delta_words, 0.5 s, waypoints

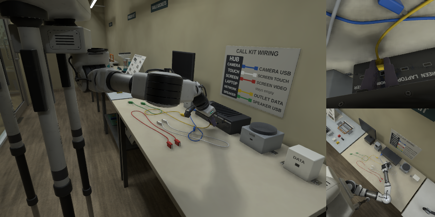R 260 384 858, 53 81 23, -40 0 92, 14. Base. Camera 425, 1 34 94, 100 -2 0

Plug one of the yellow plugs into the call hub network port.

R right 9 up 6 away 1 ccw 1 close 13 B500500500
